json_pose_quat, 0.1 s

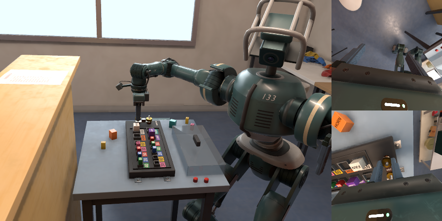R 322 -425 66, 0 0 -100, -56 -83 0, 24. L 392 408 261, 0 0 -100, 0 -100 0, 110. Base. Camera 1020 497 620, -62 -66 -41, -75 66 6
{"right": {"position": [0.322, -0.425, 0.066], "rotation": [0.000, 0.956, -0.292, 0.001], "gripper": 0.024}, "left": {"position": [0.392, 0.408, 0.261], "rotation": [0.000, -1.000, 0.000, 0.000], "gripper": 0.110}, "base": [0.000, 0.000, 0.000]}

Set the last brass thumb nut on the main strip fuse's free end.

{"right": {"position": [0.323, -0.424, 0.065], "rotation": [0.000, 0.862, -0.507, 0.001], "gripper": 0.000}}
